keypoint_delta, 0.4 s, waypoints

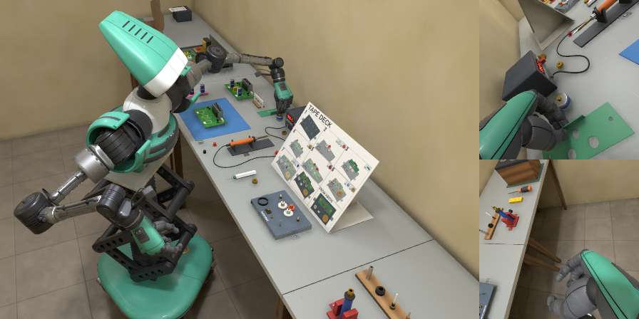R -157 895 838, 53 61 59, 30 52 -80, 15, tips 15 26 124, 15 68 125, 7 44 74, -10 41 66, -22 39 59. L 209 1076 1850, -2 100 2, -38 -3 92, 0, tips 15 -38 125, 24 -53 126, 7 -53 126, -10 -40 66, -21 -39 60. Base. Camera 1096, 1 60 80, 100 -2 0

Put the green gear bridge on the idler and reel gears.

R500500500498498503501502496t500500500i500500500m500500500r500500500l500500500 L501462500499499500499499500t501489496i499502498m499502498r500500496l501500497 B500500500
